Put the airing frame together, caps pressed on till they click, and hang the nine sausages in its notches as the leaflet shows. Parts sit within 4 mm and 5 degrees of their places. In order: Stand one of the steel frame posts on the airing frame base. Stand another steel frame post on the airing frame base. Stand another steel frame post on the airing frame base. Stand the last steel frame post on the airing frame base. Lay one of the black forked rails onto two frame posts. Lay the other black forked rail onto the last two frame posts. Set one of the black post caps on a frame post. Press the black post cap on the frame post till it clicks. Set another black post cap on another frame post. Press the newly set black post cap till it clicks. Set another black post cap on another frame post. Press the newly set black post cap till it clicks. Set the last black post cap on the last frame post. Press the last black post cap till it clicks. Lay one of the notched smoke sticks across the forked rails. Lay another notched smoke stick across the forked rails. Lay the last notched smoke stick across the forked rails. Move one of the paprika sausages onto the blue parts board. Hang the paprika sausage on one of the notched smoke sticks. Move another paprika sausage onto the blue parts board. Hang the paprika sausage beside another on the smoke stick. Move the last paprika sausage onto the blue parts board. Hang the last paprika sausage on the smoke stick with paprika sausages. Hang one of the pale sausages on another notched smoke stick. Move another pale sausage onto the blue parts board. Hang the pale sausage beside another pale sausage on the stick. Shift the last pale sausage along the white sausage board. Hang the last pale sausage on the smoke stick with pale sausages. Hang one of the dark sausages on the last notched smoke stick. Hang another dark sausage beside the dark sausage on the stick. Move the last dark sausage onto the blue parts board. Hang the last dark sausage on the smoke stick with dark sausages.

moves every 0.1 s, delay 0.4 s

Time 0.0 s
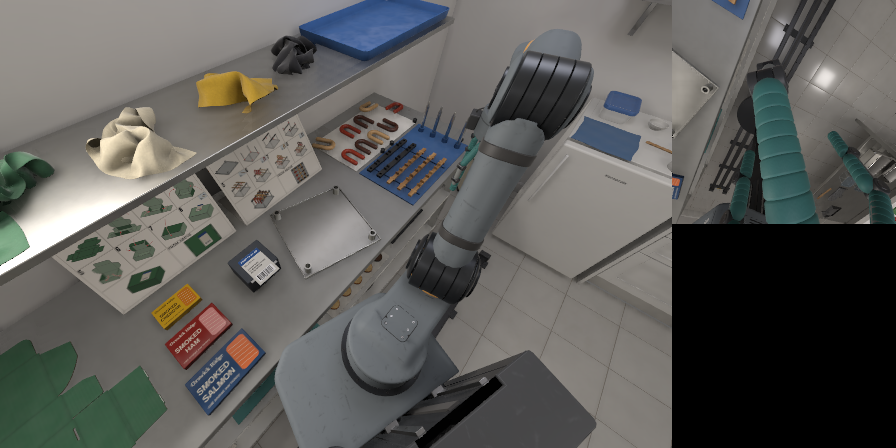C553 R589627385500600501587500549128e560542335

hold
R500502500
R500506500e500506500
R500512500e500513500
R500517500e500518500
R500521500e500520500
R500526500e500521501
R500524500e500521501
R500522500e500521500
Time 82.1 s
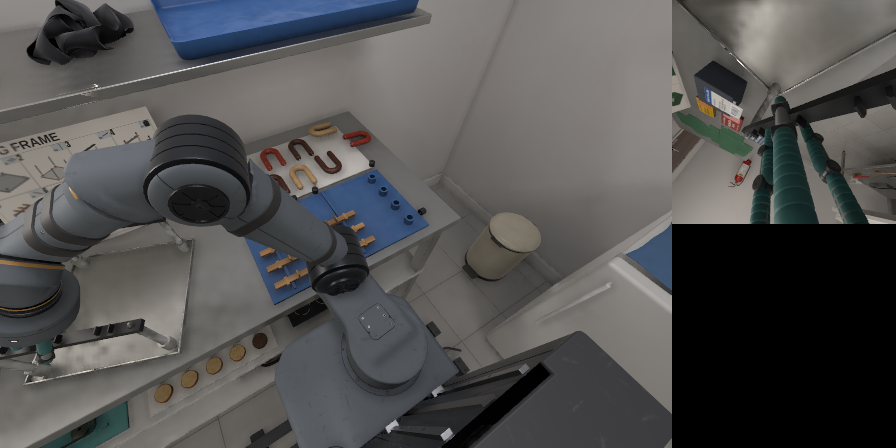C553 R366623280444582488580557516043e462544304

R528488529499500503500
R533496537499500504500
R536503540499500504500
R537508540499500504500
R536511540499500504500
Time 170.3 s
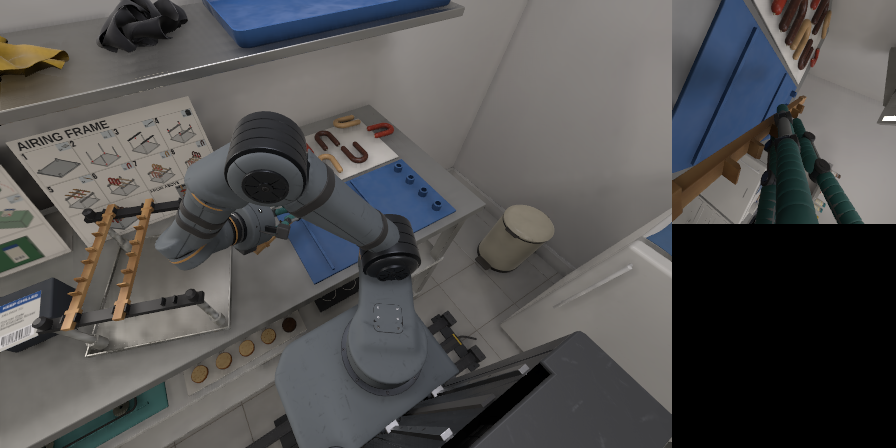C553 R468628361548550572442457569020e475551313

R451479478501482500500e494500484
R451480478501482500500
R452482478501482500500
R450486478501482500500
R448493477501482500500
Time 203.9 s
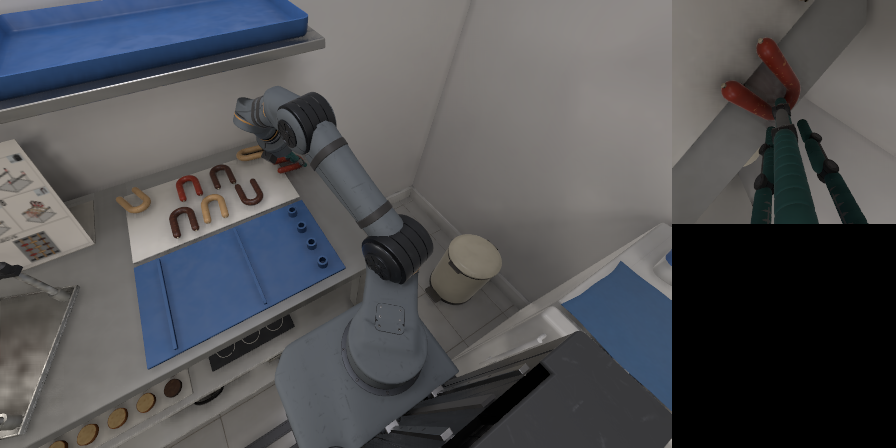C553 R465655439527584547446473580038e482572364

R500501500500500500484
hold
hold
hold
hold
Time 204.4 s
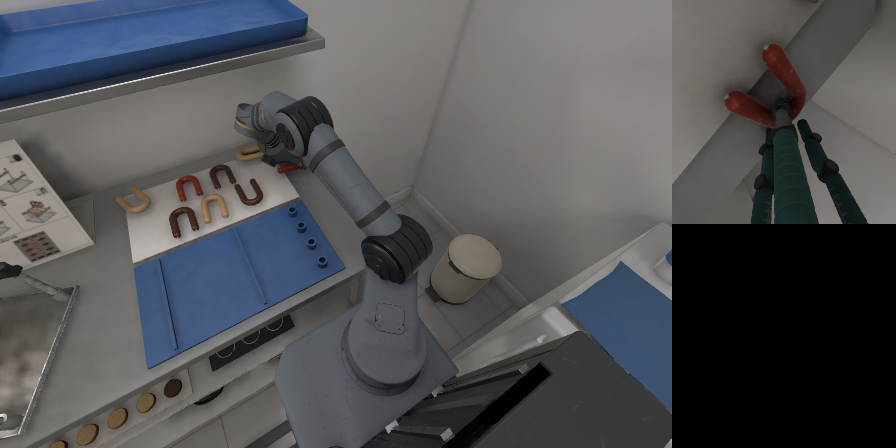C553 R464657439528584547447472580038e481573364

R500498500
R500493500500499500494
R499488498
R498483492500497500500
R495481484500493500500
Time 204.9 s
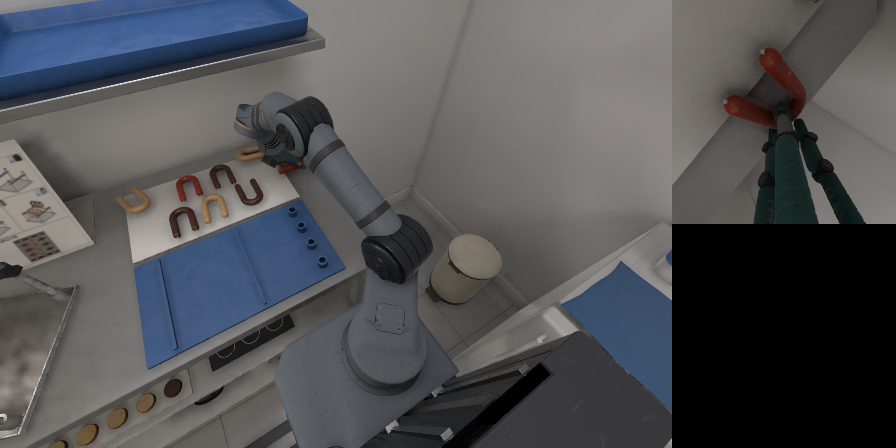C553 R464657439528584547447473580026e481573364

R491483473500488500500
R486488464499484500500
R482493457499482500500
R480495453499482500500
R479495450499482500500
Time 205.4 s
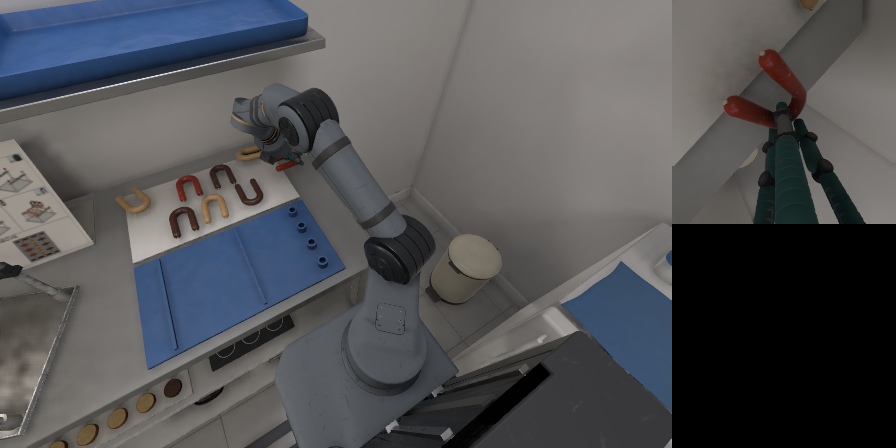C553 R463649434523584550440472575026e484567360

R478496449499481500500
R478497449499481499500
R478498449498481499500
R477499450498481500500e509491476
R477500450499481500500e510494476
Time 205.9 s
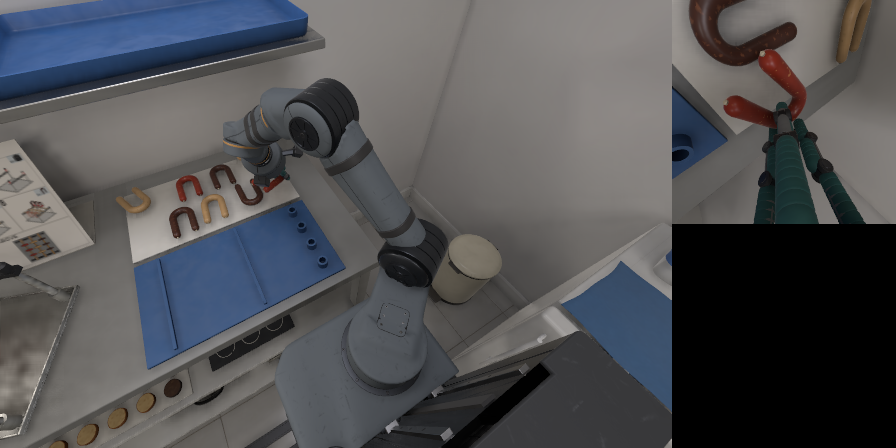C553 R451645406503583556416472546026e492553340

R478500449499481500500
R478501449499481500500
R476502449499481500500
R477502448499481500500
R477503448499480500500
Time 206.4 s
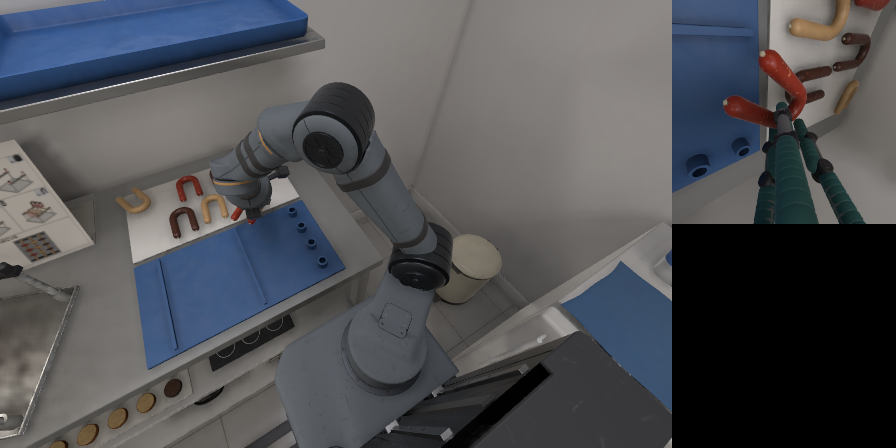C553 R438644378483583553405473513026e496548326

R477504448499480500500
R477503448499481500500
R478503449499481500500
R479504452499482500500
R482504457499484500500
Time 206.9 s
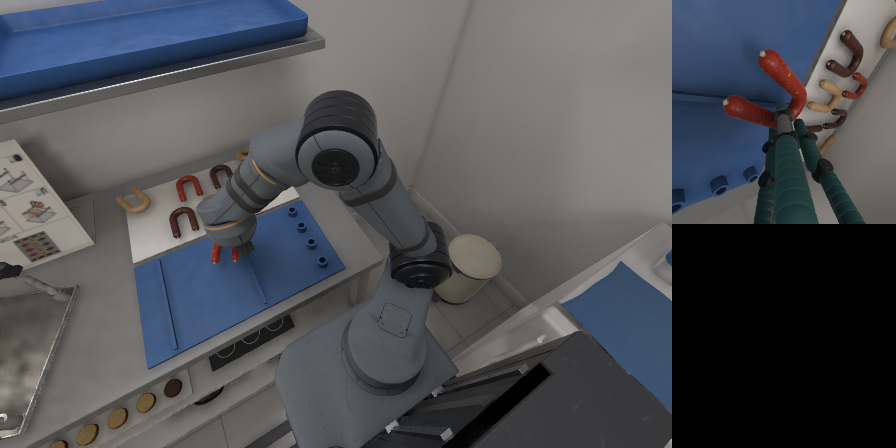C553 R425646349465583543406473478026e496546316

R486502468500488500500
R491501479500492500500
R496501489499495500500
hold
hold
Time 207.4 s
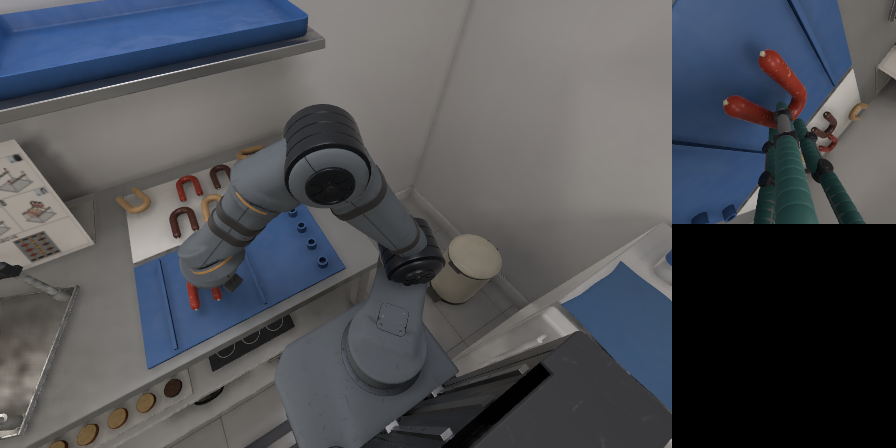C553 R415647324454584530417473450026e492547310

R500503501
R500507500
R500511500
R500513500
R500512500
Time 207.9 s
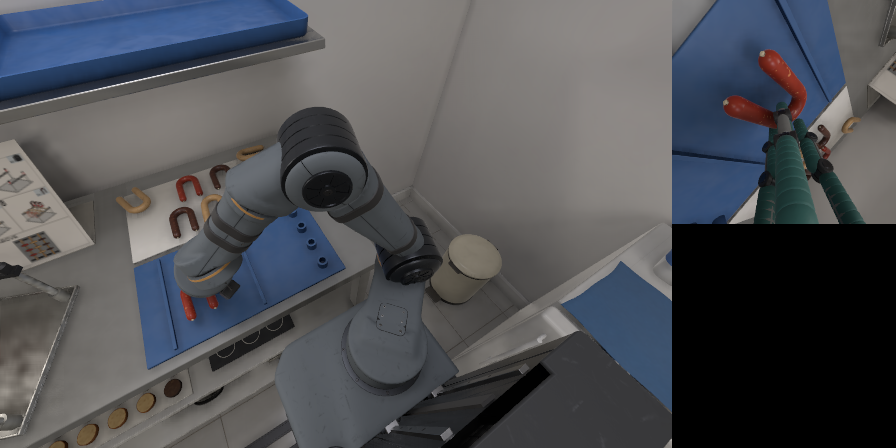C553 R414648322453584527420473447026e492547310

R500508500
R501504500
hold
hold
hold
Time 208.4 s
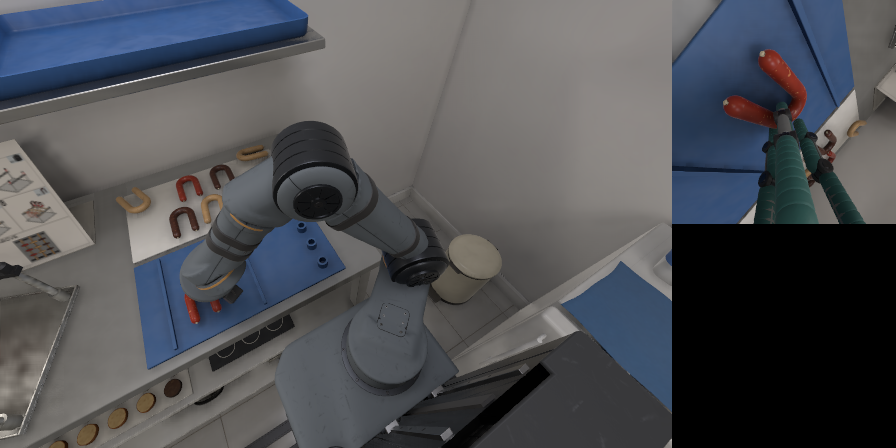C553 R414654322453584528420473447026e489551309

R500500500500500500512
hold
hold
hold
hold
hold
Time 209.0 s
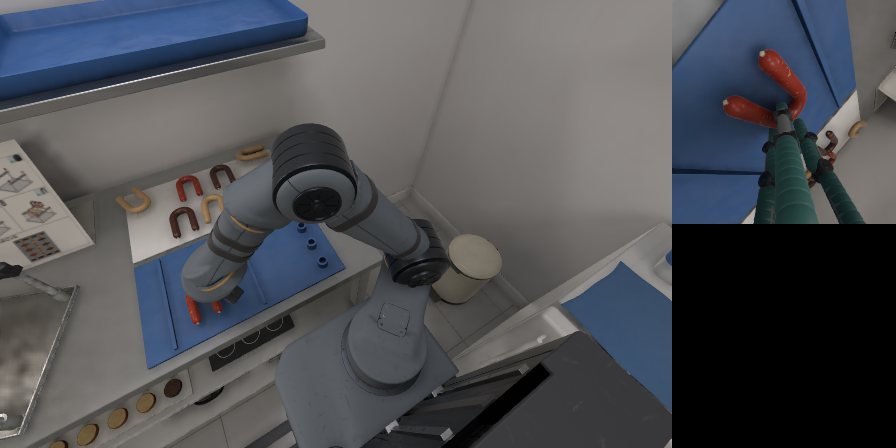C553 R414655322453584528420473447027e489551308

R500497500
R500490500
R499484501500503499500
R497482502499507498500
R494487502497510497500
R492494503495514496500
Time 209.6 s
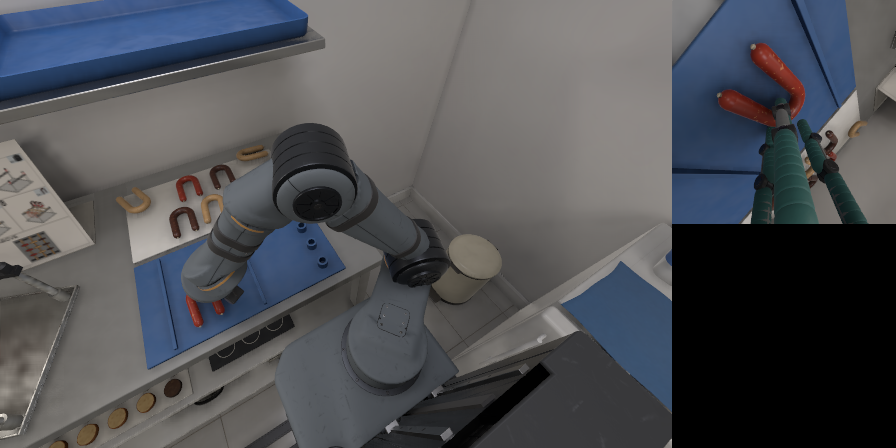C553 R414654322453584528420473447038e490549309

R492499503495517495500
R492501502495518494500
R492501502495517494500
R492501502495516495500
R493501502496514496500
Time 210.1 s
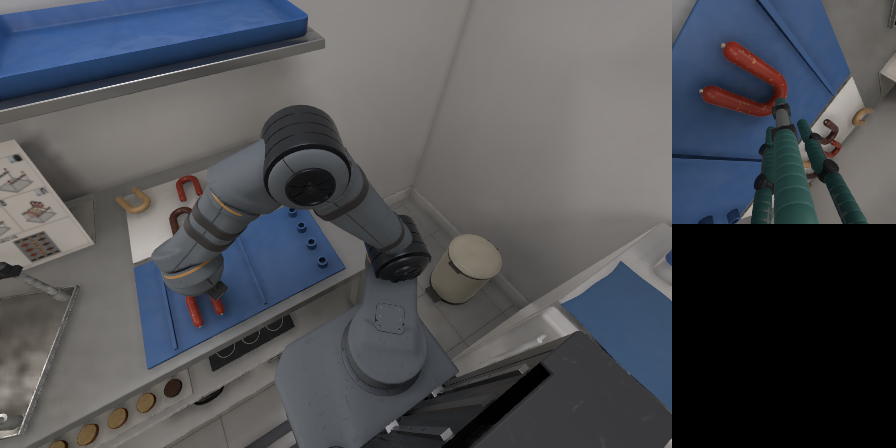C553 R411647323463588530410474465038e483547311

R495501501498510497500
R498500501499506499500
hold
hold
R499500500500500500500
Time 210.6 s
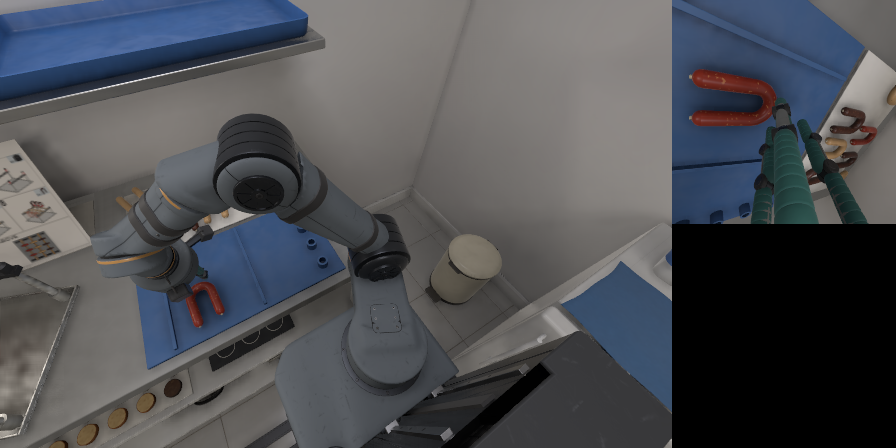C553 R408647324482594530402482495038e471550311

hold
hold
hold
R500500500500500500540
R500500500500500501540
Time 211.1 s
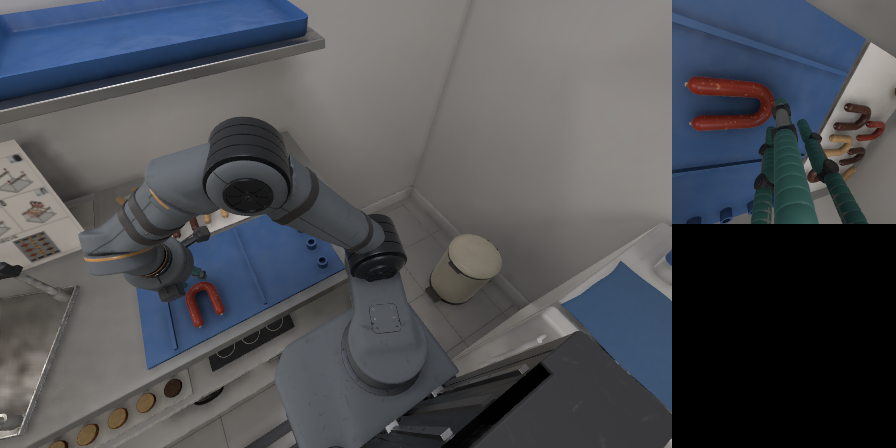C553 R407647324483594530401483499038e471550311

R500500500500500500540
R501500500500500499540
R500500500500500500533
hold
hold
hold
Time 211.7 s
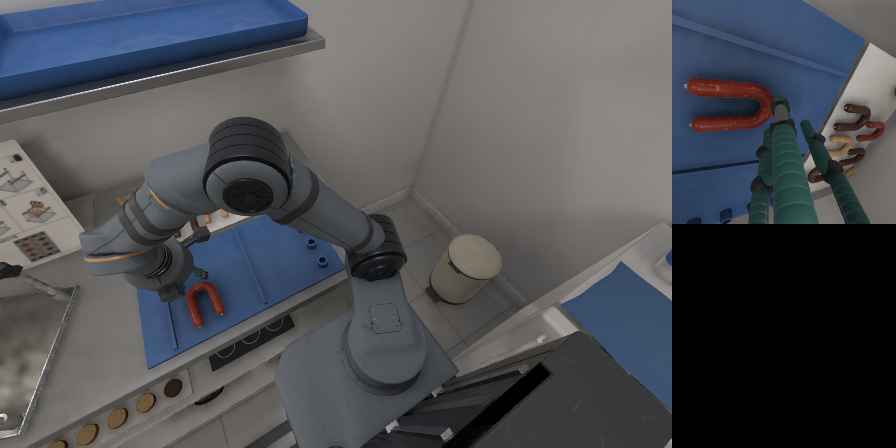C553 R407647324483594530401483499056e470550311

R500503500498499498500
R500506500495499496500
R499511500491498495500
R499514499488497493500
R499515500487497492500
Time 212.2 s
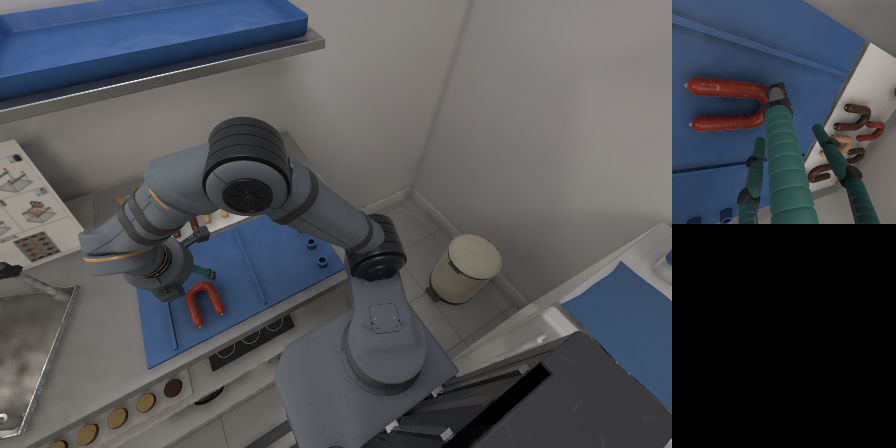C553 R407648324483594529401483499085e470550312

R499514499487497493500
R500511499490497495500
R500507500493498497500
R500503500
hold
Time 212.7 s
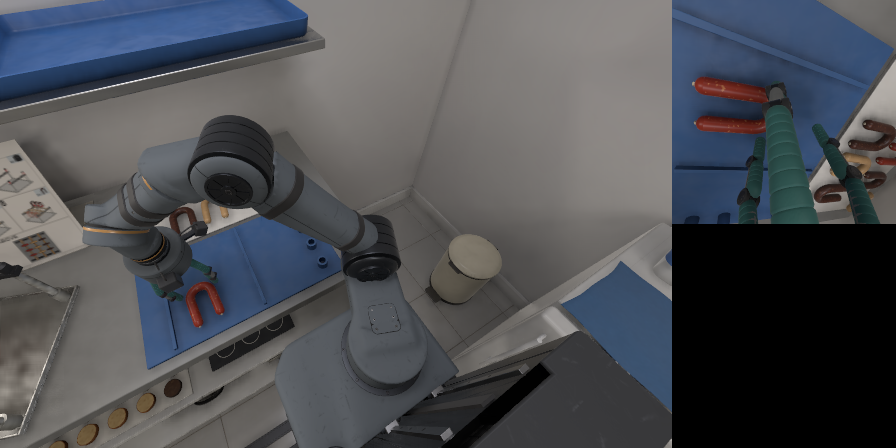C553 R407654324495599510400495496085e462554318

R500500500500500500500
hold
R500500500
R500500500500500500485
hold
